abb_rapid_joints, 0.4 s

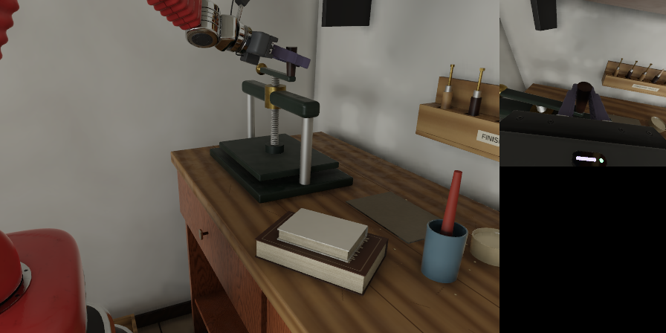R joints -32 21 101 -109 28 -58, 740 302 322, 94 6 -34, 6 -100 0, 26. Camera 220 -594 429, 36 86 -35, 92 -39 -1
MoveAbsJ [-31.6,21.4,100.7,-109.3,27.8,-58.4], vmax, fine, tool0;
g_MoveTo 26.4;

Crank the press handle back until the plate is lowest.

MoveAbsJ [-39.5,14.6,110.5,-111.9,29.9,-54.4], vmax, fine, tool0;
g_MoveTo 22.0;
